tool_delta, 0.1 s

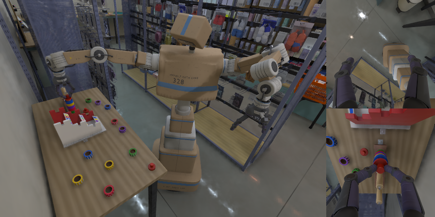R -597 605 905, 0 100 0, -81 0 -59, 15, tips 0 -16 145, 0 15 146. L 436 537 572, 0 100 0, -100 0 8, 126, tips 0 75 146, 0 -74 147. Base. Camera 772, 3 60 80, 100 -5 0

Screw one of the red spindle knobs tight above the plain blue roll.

R500501498500500487509t500494500i500505500 L500500500500500500500 B500500500
